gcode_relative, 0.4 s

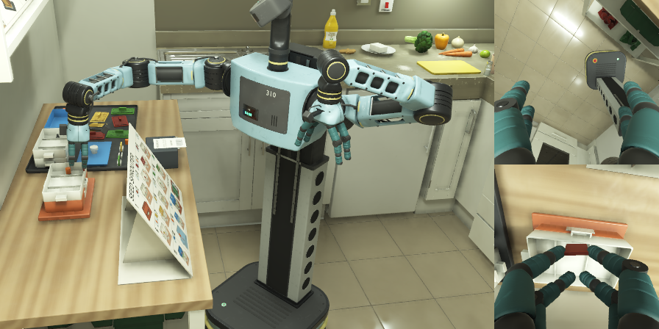R 556 -373 140, 10 -7 -99, 54 84 -1, 25, tips 19 -21 131, 19 21 131, -19 11 128, -19 -9 128. L 260 310 325, 0 0 -100, -8 -100 0, 112, tips 19 66 131, 19 -66 131, -19 -66 131, -19 66 131. Base. Camera 1303 895 927, -68 -54 -49, -64 77 4

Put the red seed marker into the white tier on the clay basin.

T1 G91 G1 X-0.1 Y1.5 Z-12.0 A-0.1 B-0.2 C-1.0 S10.6
T2 G91 G1 X0.2 Y0.4 Z-0.2
